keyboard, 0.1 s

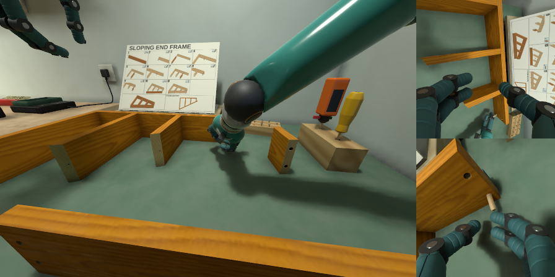R 44 204 421, -9 68 73, 82 47 -34, 13, tips 0 -15 146, 12 14 147, -12 14 146. L -275 -59 324, -1 85 53, 29 -50 81, 36, tips 0 27 145, 12 -26 147, -12 -26 147. Base. Head 0 25. Camera 235, 0 42 91, 100 0 0

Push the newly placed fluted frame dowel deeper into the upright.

R> w1 x1 L> x1
